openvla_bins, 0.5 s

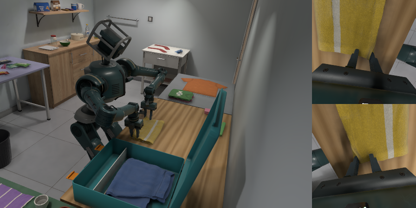R -137 201 1461, 1 86 50, 94 17 -31, 31. L -60 101 1675, -8 94 33, -93 -18 31, 31. Base. Camera 1646, 9 -89 -45

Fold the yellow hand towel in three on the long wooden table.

116 116 128 133 124 138 59 116 116 127 133 124 138 59 128 128 128
